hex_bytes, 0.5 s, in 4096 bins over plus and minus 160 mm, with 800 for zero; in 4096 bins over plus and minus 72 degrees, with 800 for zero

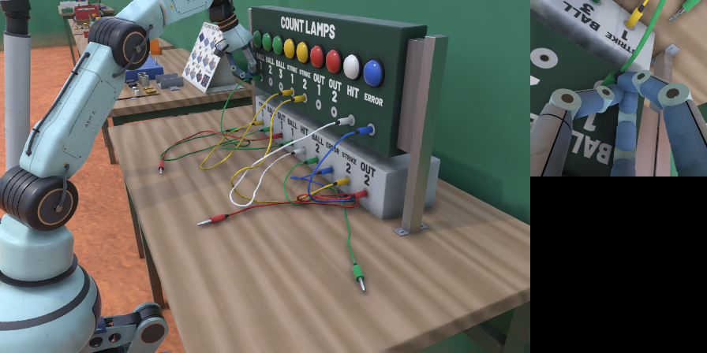R -48 277 1302, 38 91 14, -44 5 89, 1, tips 0 -2 143, 14 0 147, 6 8 143. Base. Camera 473, -1 43 90, 100 3 0

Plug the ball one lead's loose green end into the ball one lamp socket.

94C8245DF800800800BC180073480C86A85F807764830808804802800
